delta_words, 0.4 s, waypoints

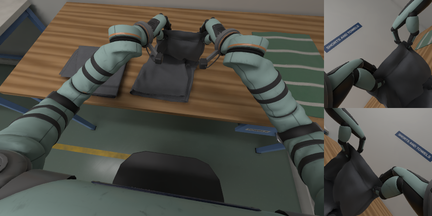R 132 313 410, -12 82 56, -17 -57 80, 0, tips 13 38 102, 19 47 106, 3 45 104. L 6 313 433, 29 82 50, -40 58 -71, 1, tips 16 -36 103, 19 -50 106, 4 -49 105. Base. Head 8 55. Camera 1302, -2 91 42, 100 2 0

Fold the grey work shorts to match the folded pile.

R right 1 down 1 away 1 tipaway 0t503523487i497478489m501491495 L right 1 down 1 away 1 tipaway 0 close 1t500475486i496523489m499510495 B430505500
